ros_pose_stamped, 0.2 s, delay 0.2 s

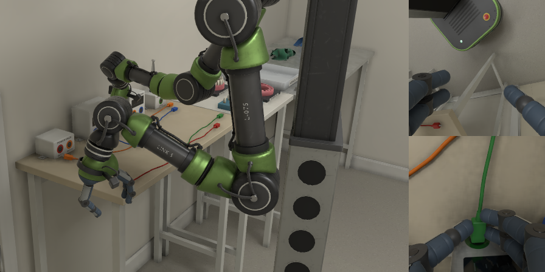R 582 -482 40, 8 11 -99, 13 98 12, 7, tips 0 -11 144, 12 12 146, -12 14 147. L 332 210 126, -15 -29 -94, 69 65 -32, 59, tips 0 39 145, 12 -37 147, -12 -37 147. Base. Camera -80 1243 769, 17 -91 -39, -98 -21 5
right_pose: {position: {x: 0.5824, y: -0.4823, z: 0.0403}, orientation: {x: 0.068, y: 0.995, z: 0.057, w: 0.037}}
right_gripper: {position: 0.0073}
right_thumb: {thumb_x: 0.0000, thumb_y: -0.0114, thumb_z: 0.1443}
right_index: {index_x: 0.0115, index_y: 0.0120, index_z: 0.1459}
right_middle: {middle_x: -0.0115, middle_y: 0.0141, middle_z: 0.1474}
left_pose: {position: {x: 0.3318, y: 0.2104, z: 0.1261}, orientation: {x: -0.385, y: -0.907, z: 0.168, w: 0.014}}
left_gripper: {position: 0.0591}
left_thumb: {thumb_x: 0.0000, thumb_y: 0.0389, thumb_z: 0.1452}
left_index: {index_x: 0.0115, index_y: -0.0373, index_z: 0.1468}
left_middle: {middle_x: -0.0115, middle_y: -0.0374, middle_z: 0.1468}
base: {forward: 0.0000, left: 0.0000, turn_left: 0.000}

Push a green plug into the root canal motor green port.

right_pose: {position: {x: 0.5817, y: -0.4813, z: 0.0401}, orientation: {x: 0.067, y: 0.995, z: 0.057, w: 0.037}}
right_gripper: {position: 0.0213}
right_thumb: {thumb_x: 0.0000, thumb_y: -0.0245, thumb_z: 0.1453}
right_index: {index_x: 0.0115, index_y: 0.0240, index_z: 0.1469}
right_middle: {middle_x: -0.0115, middle_y: 0.0241, middle_z: 0.1464}
left_pose: {position: {x: 0.3317, y: 0.2106, z: 0.1261}, orientation: {x: -0.385, y: -0.907, z: 0.168, w: 0.013}}
left_gripper: {position: 0.0593}
left_thumb: {thumb_x: 0.0000, thumb_y: 0.0391, thumb_z: 0.1453}
left_index: {index_x: 0.0115, index_y: -0.0373, index_z: 0.1469}
left_middle: {middle_x: -0.0115, middle_y: -0.0373, middle_z: 0.1469}
